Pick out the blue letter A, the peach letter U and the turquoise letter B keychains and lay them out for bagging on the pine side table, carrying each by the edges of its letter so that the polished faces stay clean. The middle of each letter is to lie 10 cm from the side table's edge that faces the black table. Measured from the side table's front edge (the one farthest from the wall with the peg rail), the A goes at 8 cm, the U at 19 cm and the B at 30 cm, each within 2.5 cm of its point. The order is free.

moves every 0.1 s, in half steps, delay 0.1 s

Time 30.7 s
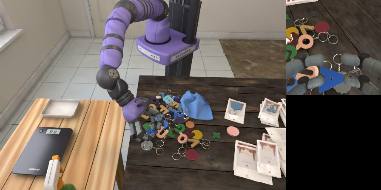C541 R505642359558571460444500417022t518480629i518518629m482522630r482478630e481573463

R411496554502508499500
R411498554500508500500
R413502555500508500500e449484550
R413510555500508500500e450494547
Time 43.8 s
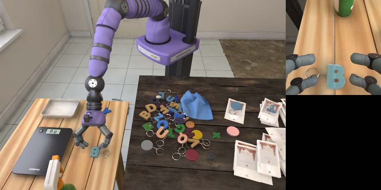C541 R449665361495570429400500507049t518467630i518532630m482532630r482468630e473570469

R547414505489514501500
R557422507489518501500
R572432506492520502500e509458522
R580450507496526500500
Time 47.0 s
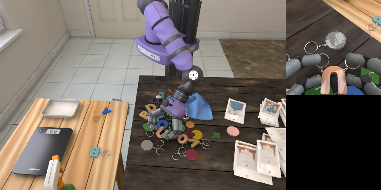C541 R512654366449569449430501571032t518476631i518524631m482525631r482475631e507565457

Rt500502500
Rt500503500m500500499r500500499
Rt500499499i500498499m500496498r500504498
Rt500501499i500495498m500492497r500508497
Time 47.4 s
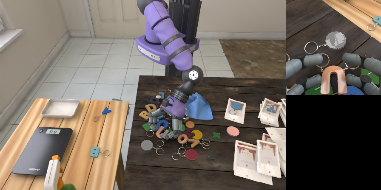C541 R512654366449569449430501571026t518478630i518521630m482525631r482475631e507565457

Rt500502498i500493496m500490496r500510496
Ri500494497
hold
Ri500499500m500491497r500509497
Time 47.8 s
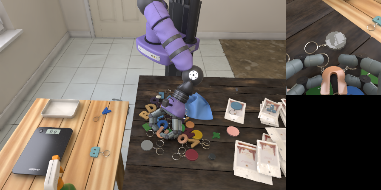C541 R512654366449569449430501571018t518480629i518514627m482524630r482476630e507565457

hold
hold
R500498500
R500492500
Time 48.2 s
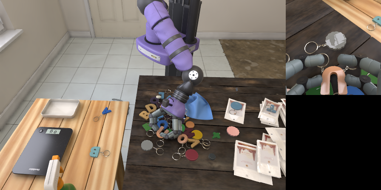C541 R512654366449569449430501571018t518480628i518514627m482524630r482476630e507565457

R500484500
R500474500
R500464500
R501452502
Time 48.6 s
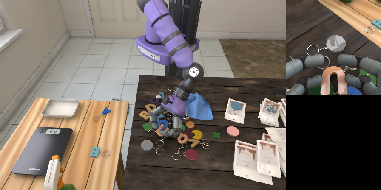C541 R512649366449569449430501571018t518480628i518514627m482524630r482476630e507563458

R501448502
R500466500
hold
hold
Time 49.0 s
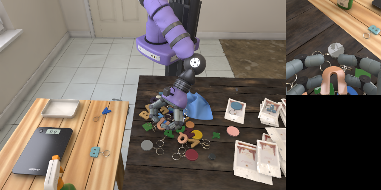C541 R512641366449569449430501571018t518480628i518514627m482524630r482476630e507558461

R498498501
hold
hold
R474498506498498501500
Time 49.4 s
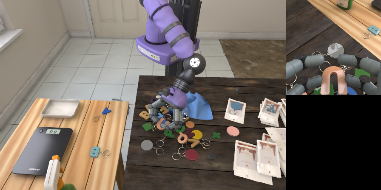C541 R512641366449569449430501571018t518480628i518514627m482524630r482476630e507557461

R445498510497494504500
R418496514496490504500
R405494516494486505500
R397492518494486505500e437474539
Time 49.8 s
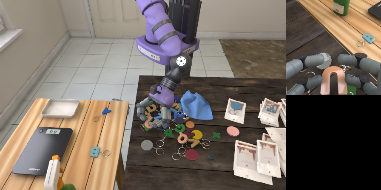C541 R499641368450567444426501567018t518480628i518514627m482524630r482476630e501554464

R397492518494486505500e437480539
R397496518494486505500e439484539
R395500519494486505500
R397514518494486505500
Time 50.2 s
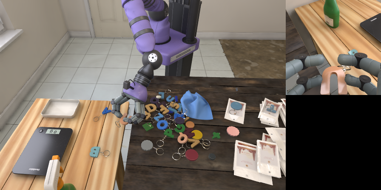C541 R476639372454562436419500559018t518480628i518514627m482524630r482476630e487549473

R401528516494488505500
R409548514493488504500
R418564514495488503500
R425572515495490503500
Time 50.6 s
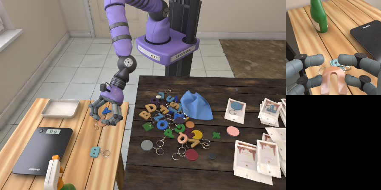C541 R453649376459557429413500550018t518480628i518514627m482524630r482476630e469556480

R434574515493490504500
R454572523495492503500
R479566533496494502500
R504544534e465540520
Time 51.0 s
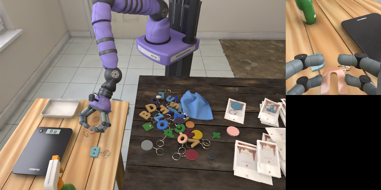C541 R443665381463554424410500544018t518480628i518514627m482524630r482476630e456571484

R520526530
R524518526
R519518520
R514522515
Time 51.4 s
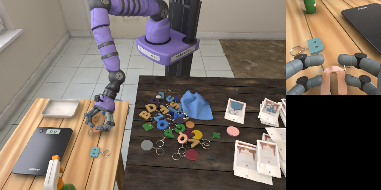C541 R446670386463553424410500544018t518480628i518514627m482524630r482476630e453574486

R513522513
R506512508
R502504504
Rt500497501i500504501m500495498r500505498
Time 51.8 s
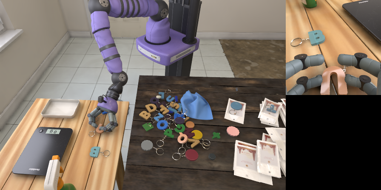C541 R448673388463553424410500544018t518480628i518514627m482524630r482476630e452576486

Rt500492502i500512503m500502500r500498500
Rt500488503i500517503m500507500r500493500
Ri500514502m500508500r500492500
Ri500509501
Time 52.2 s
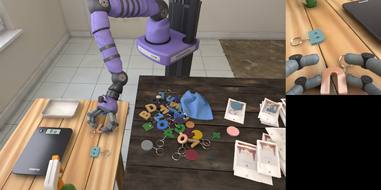C541 R448673388463553424410500544039t518471631i518526630m482528630r482472630e452576486

Rm500503500
hold
Rt500500499
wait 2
R501474502
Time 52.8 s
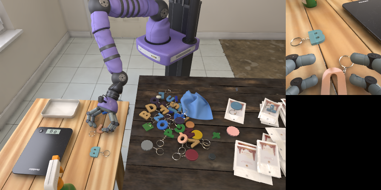C541 R448673388463553424410500544048t518468631i518532631m482532630r482468630e452576486

R503446505
R507424514
R513416525
R517410534
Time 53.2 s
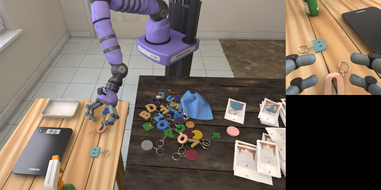C541 R450659391463553424410500544048t518468631i518532631m482532630r482468630e455562491

R520414539
R517426534
R512442528
R507466514
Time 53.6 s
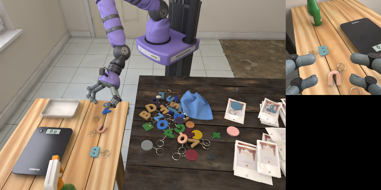C541 R453644398463553424410500544048t518468631i518532631m482532630r482468630e460549497

hold
R500500500
hold
hold
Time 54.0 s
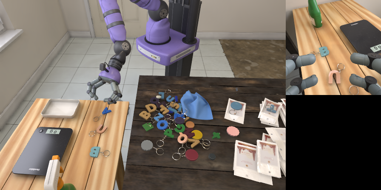C541 R454641400463553424410500544048t518468631i518532631m482532630r482468630e462545500

hold
hold
hold
hold
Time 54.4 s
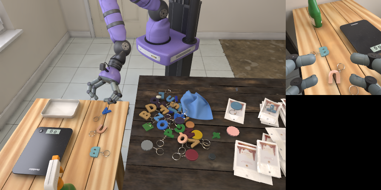C541 R454641400463553424410500544048t518468631i518532631m482532630r482468630e462545500

hold
hold
hold
hold
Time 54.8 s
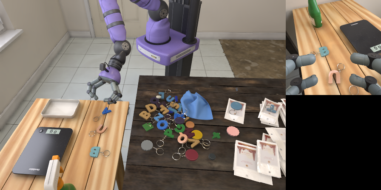C541 R454641400463553424410500544048t518468631i518532631m482532630r482468630e462545500

done
